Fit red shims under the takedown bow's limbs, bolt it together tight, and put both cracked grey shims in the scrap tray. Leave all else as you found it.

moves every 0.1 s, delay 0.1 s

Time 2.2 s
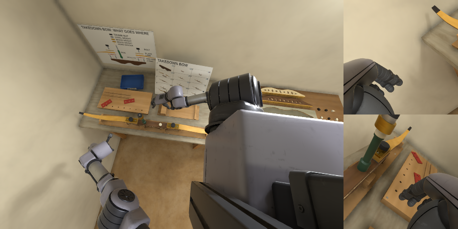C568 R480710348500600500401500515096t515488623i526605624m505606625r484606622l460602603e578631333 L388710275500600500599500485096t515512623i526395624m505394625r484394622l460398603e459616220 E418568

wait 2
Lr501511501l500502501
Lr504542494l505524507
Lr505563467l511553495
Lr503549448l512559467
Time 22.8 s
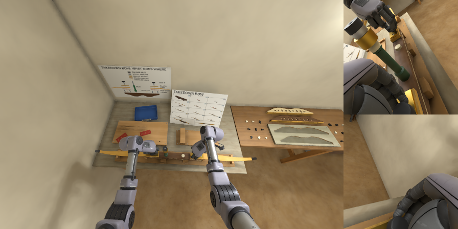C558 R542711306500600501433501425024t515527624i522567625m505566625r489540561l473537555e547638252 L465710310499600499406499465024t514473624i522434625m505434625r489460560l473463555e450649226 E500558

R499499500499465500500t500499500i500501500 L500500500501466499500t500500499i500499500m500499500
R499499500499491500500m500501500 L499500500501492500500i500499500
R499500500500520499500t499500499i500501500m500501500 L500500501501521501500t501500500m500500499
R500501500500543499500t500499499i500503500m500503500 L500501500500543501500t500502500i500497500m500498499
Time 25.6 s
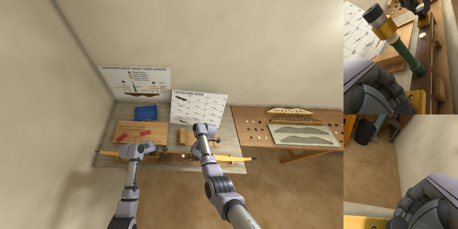C558 R542710306499600501457500410027t515525624i522568625m505567624r489540559l473538555e543635256 L465710309500600499419500441027t514475624i522432626m505433624r489460559l473462555e453650219 E500558

Ri500501500m500501500 Li500499499
Rt500499499i500503500m500503500 Lt501502499i500497499m500497500
Rt500494500i501506500m500506500r500500502l500500501 Lt501507500i501493500m500494500r500500502l500500501
R500500500500505500500t500494500r500500504l500500503 L500500500500506500500i501494500r500500504l500500503
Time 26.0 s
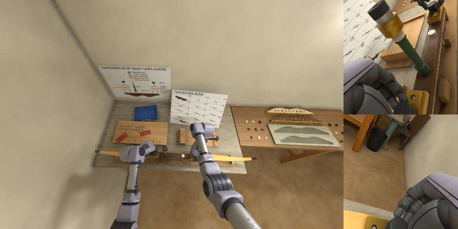C558 R542710306500600500459500409033t515523624i523572625m505570625r489540560l473538555e542634257 L465710310500600500421500439033t514477623i523428625m505430625r489460560l473462555e454651218 E500558

R500501500500525500500t500496501r500500505l500500504 L500501500500525500500t501503501i500498501r500500505l500500503
R500501500500545500500t500499501i500500501r500500504 L500501501500545500500r500500504l500500503
R501500500500555500500 L500500501500555500500i500501500
R501500500501556501500t500501500i500499500l500500501 L500499501500556500500
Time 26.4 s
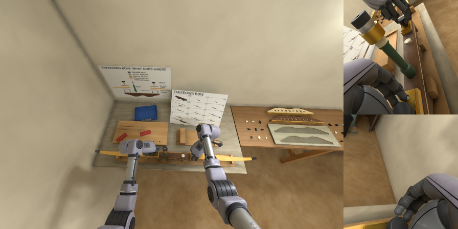C558 R542710306501600500418501443039t515519625i523574626m505573625r489540565l473538559e549641247 L465711310499600500401500489039t515481624i523426626m505427625r489460565l473462559e449648232 E500558

R500500499501557501500m500501501r500500501 L500499500500557500500r500500501
R500500499500557501500 L500499500499557500500
R500500500500556501500 L500499500499556500500
R500500500501557501500t500502500i500498500m500498500 L500499501499557500500t500498500i500501500m500501500
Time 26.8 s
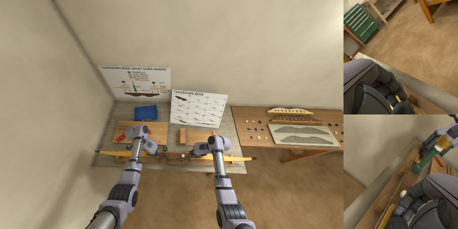C558 R542710306501600499402501522039t515520624i523573625m505574626r489540566l473538559e555650226 L464711310500600501424500565039t515480624i523426625m505427625r489460566l473462559e454637254 E500558

R499500499501557501500t500505500i500496500m500494500 L501499500499557501500t500495500i500504500m500504500
R499500499501551500500i500496500 L501498499500551501500
R500500500501531500500t500505500i500496500m500494500 L500498500500531501500t500495500i500504500m500504500
R500500500501506500500t500504500i500496500 L500500500499507501500t500496500i500504500m500504500
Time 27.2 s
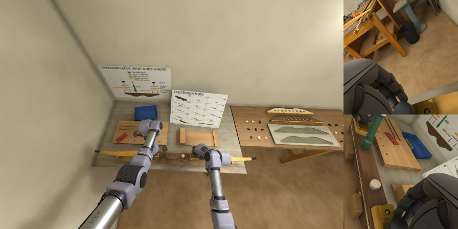C558 R542710305500600499438500578029t515525624i522569625m505568626r489540566l473538559e547652210 L464710309501600500482500598030t515476624i523430625m505431625r489460566l473462559e462626265 E500558

R500500500501476499500t501509498i500496499m500495498 L500500501500477501500t500499500i500499500m500499500
R500501500501455499500t502526491i499488496m500487494r500500497l500500498 L500500500500455500500t501488497i500505499m500504499r500500498l500500499
R500500500500445500500t504539482i499481493m500481491 L500500499500445500500t502472490i499513496m500512495r500500497l500500497
R500500500499444501500t503535485i499483495m500483493r500500497l500500497 L500500499500444500500t505460481i498520493m500519492r500500497
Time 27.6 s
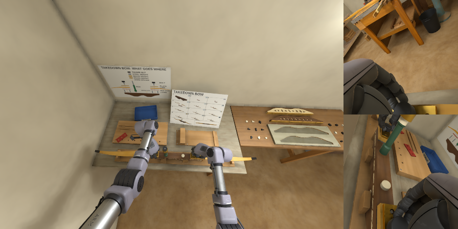C558 R542710306501600500407501536023t516528624i522566624m505566625r489540564l473538558e554651221 L465710310499600500435499576024t515472624i522432625m505434624r489460564l473462558e456634257 E500558

R500500500499444501500t503534486m500483493r500500497 L500500499500444499500t505463483m500516493r500500497l500500498
R499499500499443501500t503531488i499485496m500484494l500500498 L500500499500443499500t506463483i498520493m500517493r500500497l500500498
R499500500499444500500t502525491i499487496m500487495r500500497l500500498 L501500499500444499500t506466485i498519494m500515494r500500497l500500498
R499500500499442500500t501516495i499492498m500492497 L501500499501442499500t504477492i499513497m500510497
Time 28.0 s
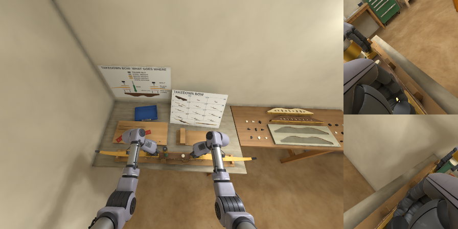C558 R542710306500600501410500456023t515528624i522567625m505566625r489540560l473538555e552643243 L464710310499600499400499504022t514471624i522433625m505435624r489460560l473462555e449646237 E500558

R499500500500443500500t500505499i500498499m500498499r500500501l500500501 L501500499501443499500t501493498i500504499m500503499r500500501l500500501
R499500499500449500500t500501500i500501500m500501500 L501500500501449499500t499500500i500499500m500499500r500500502
R499499499499468499500t499500500 L501500500501468499500
R499499499499493499500t500500499i500501500m500501500 L501500500501494500500t500499500i500499500m500499500
